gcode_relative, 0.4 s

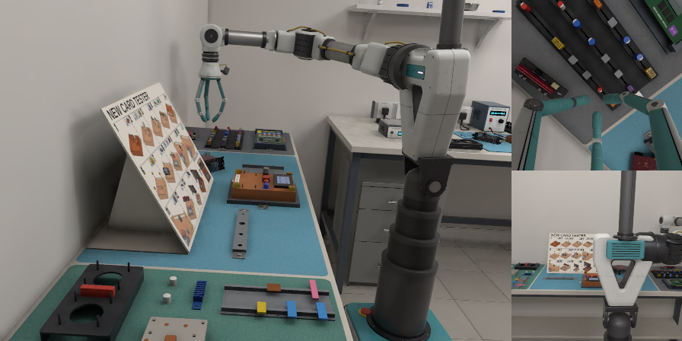R 642 -438 95, 0 0 -100, -27 96 0, 22, tips 0 -17 199, 16 9 200, -15 9 200. Base. Camera 553 1101 398, -6 -95 -31, -100 4 6

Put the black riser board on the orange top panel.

M100 (base) 8.2 -35.4 0.8
